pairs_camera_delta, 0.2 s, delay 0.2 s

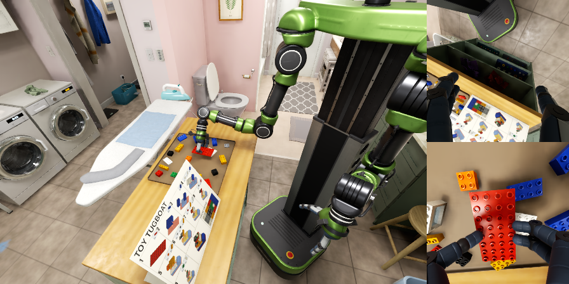R -64 50 1204, 6 77 64, 33 -62 72, 44, tips 0 -31 129, 12 30 131, -12 29 131. L 341 305 687, -19 50 84, -4 85 -52, 126, tips 0 75 145, 12 -74 147, -12 -74 147. Base. Camera 880, -6 -76 -65

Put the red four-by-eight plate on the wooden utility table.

R: position x=-13 y=-82 z=+97 rotation rx=+1.1 ry=+9.8 rz=+8.1 grip=-15 thumb thumb_x=+0 thumb_y=+15 thumb_z=-6 index index_x=+0 index_y=-12 index_z=-4 middle middle_x=+0 middle_y=-12 middle_z=-4 | L: position x=-1 y=+0 z=+0 rotation rx=+0.0 ry=+0.0 rz=+0.0 | base forward=+0 left=+0 turn_left=+0.0
